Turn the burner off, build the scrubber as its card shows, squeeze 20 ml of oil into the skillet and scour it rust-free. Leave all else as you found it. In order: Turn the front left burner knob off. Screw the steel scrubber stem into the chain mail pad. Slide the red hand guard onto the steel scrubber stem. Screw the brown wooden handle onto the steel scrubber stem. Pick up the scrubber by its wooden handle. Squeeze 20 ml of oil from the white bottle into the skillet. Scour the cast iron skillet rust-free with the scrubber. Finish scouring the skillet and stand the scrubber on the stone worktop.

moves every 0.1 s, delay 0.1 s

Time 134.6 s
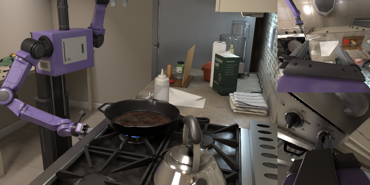C518 R461651556594501467525563573012e334615588 L477505639500600500555500584094e447491707

R501495502544500484500e500500501
R500494501531500489500
R500494501521500492500e499500500
R500494501513500495500
hold
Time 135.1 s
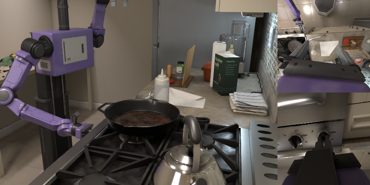C518 R461652557594501467533504594012e334615588 L477505640500600500555500584094e447490707

hold
hold
hold
R499499501500500500500
hold
hold
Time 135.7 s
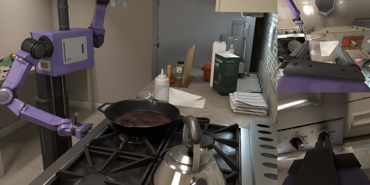C518 R461652557594501467533500594012e334615588 L477505640500600500555500584094e447491707

hold
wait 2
R500499501
hold
R500499501500500500526 L501501502500499500500
L507507509500495500500
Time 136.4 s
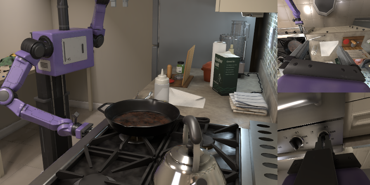C518 R461652557594501467533500594012e334615588 L477505640500600500555500584094e447491707

R497499502 L516515517500490500494
R484497506501500499500 L525525527500485500500
R471490510502500499506 L532531534500481500494e514497541
R465475508502499502500 L535535538500479500500e525502548
R468460505502498506505e458473505 L535535539500478500497e535508549
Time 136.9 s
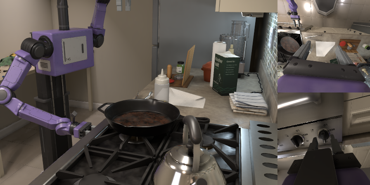C518 R457650558594501467533499594044e330613588 L484512647500600500542500591084e448489716

R479454500498497508500e465480510 L532532534500481500500e533511543
R489457496494496509500e476488512 L527527528500483500500e529513535
R496460494491496508500e485485498 L523523523500486499500e525513529
R498459492486496510504e490465470 L523523523500485499496e525516528
R498454491475494514500e495432441 L528527528500483500500e530521533
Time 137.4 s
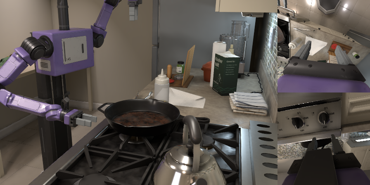C518 R448634558595510470530505595049e317605591 L497525661500600500516500599081e461493732

R499450489464492518505e503406429 L533533535500480500496e534528536
R501447491458490520500e507407442 L537536538500478500500e533532537
R506447494456488521504e507428464 L538537540500477500497e525530535
R512446498456487520500e507449480 L537536539500477500500e517526531
R516447501456486519504 L536536539500478500496e512522528
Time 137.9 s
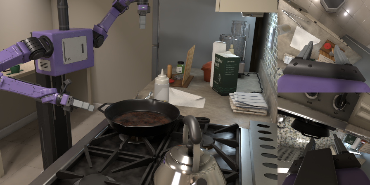C518 R448614554594520474512553584062e317574569 L510538674500600500489500599070e473504747

R525452506456484519500 L536536538500478500500e509521526
R534459512455483519505 L537538539501477500496e508522524
R544469518455481519500 L539539540500476500500e508522522
R549479522455480518504 L539539540500476500496e507523521
R552488525455479517500 L539539541500477500500e507522519
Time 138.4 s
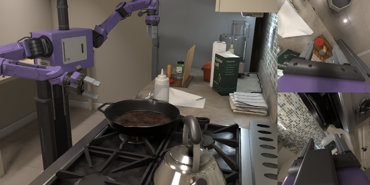C518 R458596556593531479478591536071e326561561 L525553690500600500457500590062e478513757

R552495527455478517504 L538538540501477500497e507522516
R552499528455477516500 L538538540501477499500e507521513
R552501528456477516505 L538538540501476499496e507521511
R552501528456476515500 L538539540500476499500
R552501528456476513504 L538539540500476500496
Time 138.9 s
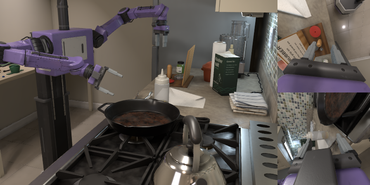C518 R480593567590542485455583467084e353550552 L541569706500600500430500571051e481522764

R552500528455475511500e571463515 L536542539500476500500
R552500528456476509504 L532545535500477500497
R551499526457477507500 L525548527500478499500e509518502
R547500525460478506500 L518549519500481499500e508518502
R540499521466481505500 L511544511500487499500e508516501
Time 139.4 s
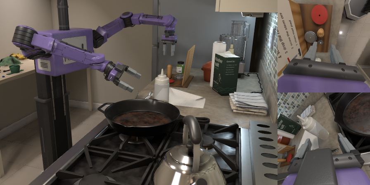C518 R502594578587547487467537413092e382535558 L555587721499600500410500544044e484529765

R531500517473485504500 L505535505
R518499510484491502500 L501522502
R508500504492496501500
hold
hold
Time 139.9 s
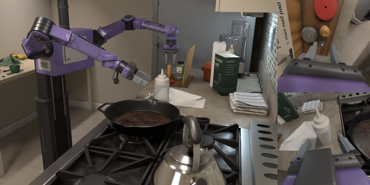C518 R514594585587547487484502401092e396528567 L558600724500600500406500533044e486534766

hold
hold
hold
hold
L500501500
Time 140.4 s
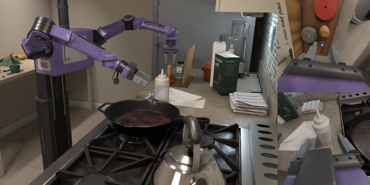C518 R514594585587547487484501401092e396528568 L558600724500600500406500533044e486534766

L501508500
L503516501501499500497
L504523502
L504524502
L503522502500500500500
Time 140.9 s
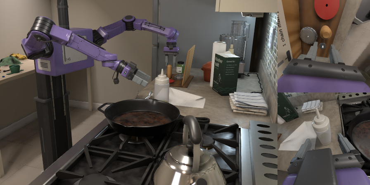C518 R514594585587547487484501401092e396528568 L559606724500600500405500532041e487535765

L503517502
L502511501
hold
L500501500
hold
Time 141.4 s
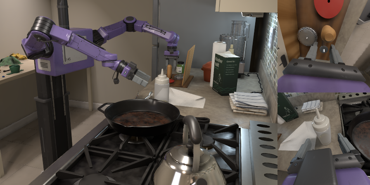C518 R514594585587547487484501401092e396528568 L560611725500600500405500532041e488536764

L499499500500500500460
hold
L500500500
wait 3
L500495500
L500490500e498501503
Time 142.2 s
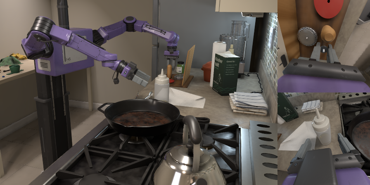C518 R514594585587547487484501401092e396528568 L560611725500600500405500532025e488536764

L500483500
L501478500
L508474496
L517475492
L527483487
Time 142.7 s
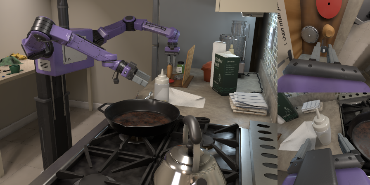C518 R514594585587547487484501401092e396528568 L561604725500600500405500532025e488535764

L534493484
L534499484
L529502486
L518501491
R499499501
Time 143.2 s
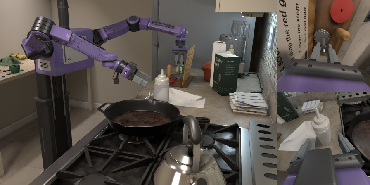C518 R514594585587547487484501401092e396528568 L574601719499600501405499532025e495534748

hold
L500500500
hold
hold
hold
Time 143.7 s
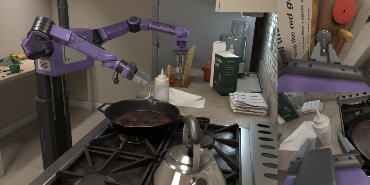C518 R514594585587547487484501401092e396528568 L575601718500600500405500532025e496535745

L500499500
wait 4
L500501500
L500502500
L500504500
L500505500
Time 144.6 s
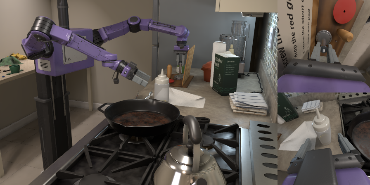C518 R514594585587547487484501401092e396528568 L575602718500600500405500532025e496535745

L500506500
L500507500
L500507500
L499507500
L499507500
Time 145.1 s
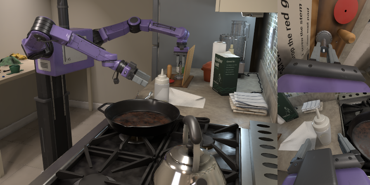C518 R514594585587547487484501401092e396528568 L575604718500600500405500532025e497536745

L499507500
hold
L501500500500500500500
L501500500500500501500
hold
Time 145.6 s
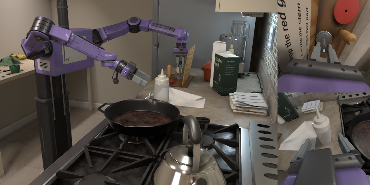C518 R514593585587547487484501401092e396528568 L575605718501600500405501532025e497536745

hold
hold
hold
L499501500500510500500
L499502500500522501500
L499503500500541501500
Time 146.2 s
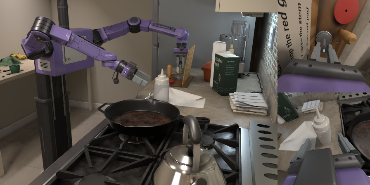C518 R514594585587547487484501401092e396528568 L575605718501600500406500534025e497536745

L499503500500557501500
L500504500500567501500e501512506
L500504500500572501500
L500504500500574501500
L500504500500574500500
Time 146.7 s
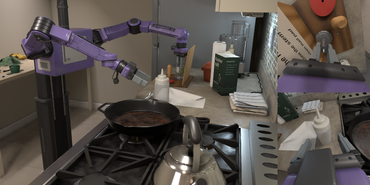C518 R514593585587547487484501401092e396528568 L575605718500600500455500589025e497539747

L500504500500574500500
L500503500501574500500e501510505
L500503500501574500500
L500504500500574500500
L500504500500574500500
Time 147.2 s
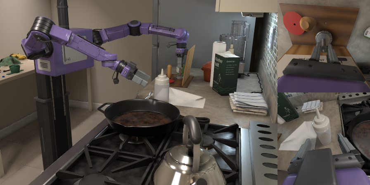C518 R514594585587547487484501401092e396528568 L575605718500600500554500584025e497543749

L500504500500575500500e502510503
L500504500501575500500e502511503
L500504500500575500500
L500504501500574500500
L500503501500571500500
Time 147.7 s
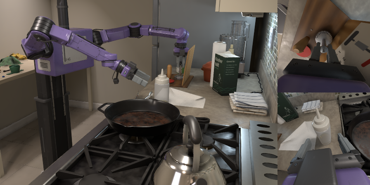C518 R514593585587547487484501401092e396528568 L575605718500600500600500494025e497546750

L500502501500559500500
L500501501500541500510
L500501501500517500500
L500500501500494500500
L500499500500467500500e500500500
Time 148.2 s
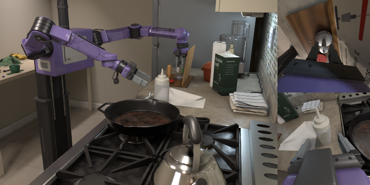C518 R514594585587547487484501401092e396528568 L575605718500600500570500428035e497547751

L500499499500445500500
L500499499500432500500
L500500500500426500500
L500500500500425500500
L500500500500425500500e500494497
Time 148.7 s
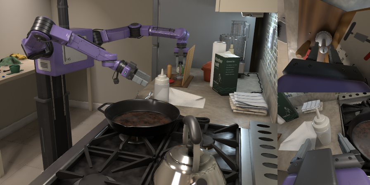C518 R514594585587547487484501401092e396528568 L575605718500600500599500490035e497546750

L499500500500425500500
L500499500500424500500
L500500500500424500500
L500499500500424500500e500493496
L500500500500425500500
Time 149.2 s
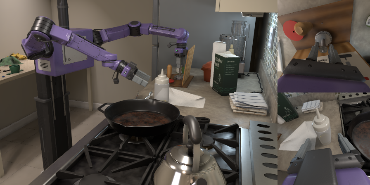C518 R514594585587547487484501401092e396528568 L575605718500600500556500583035e497542749

L499500500500425500500
L499500501500425500500
L500499500500424500500e499492495
L500500500500424500500
L500500500500427500500
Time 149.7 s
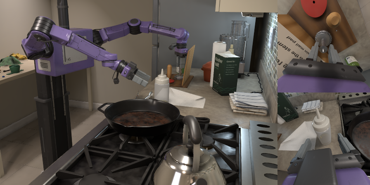C518 R514594585587547487484501401092e396528568 L575605718500600500455500589035e497539747

L500500500500441500500
L500500500500459500466
L500500500500485500500
L500501500500510500500
L500502501500537500500e499507507
